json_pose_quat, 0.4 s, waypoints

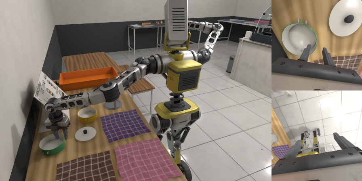R 347 -206 372, 0 0 -100, 0 -100 0, 110. L -44 741 82, 0 0 -100, -41 -91 0, 40. Base. Camera -862 620 760, 82 -32 -48, -37 -93 0
{"right": {"position": [0.347, -0.206, 0.372], "rotation": [0.000, -1.000, 0.000, 0.000], "gripper": 0.110}, "left": {"position": [-0.044, 0.741, 0.082], "rotation": [0.002, 0.977, -0.211, -0.001], "gripper": 0.040}, "base": [0.000, 0.000, 0.000]}

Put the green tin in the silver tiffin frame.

{"left": {"position": [-0.044, 0.741, 0.061], "rotation": [0.001, 0.978, -0.211, -0.001], "gripper": 0.036}}
